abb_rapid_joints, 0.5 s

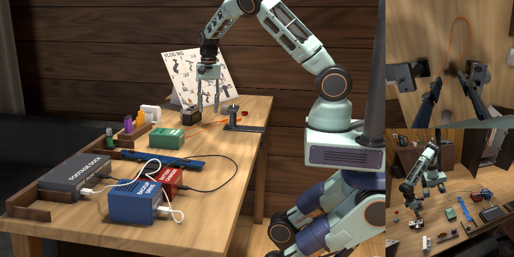R joints 0 41 -44 93 32 59 28, 486 -271 79, 0 -1 -100, 99 14 0, 48. Torso joints 241. Base. Camera 143 1332 506, 24 -92 -30, -97 -25 -1
MoveAbsJ [0.0,41.0,-44.2,92.8,31.7,59.1,28.4], vmax, fine, tool0;
g_MoveTo 48.2;
Set_torso [241.1];
Set_base [0.0,0.0,0.0];

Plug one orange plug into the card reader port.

MoveAbsJ [10.4,35.6,-35.3,94.0,22.8,57.8,-17.7], vmax, fine, tool0;
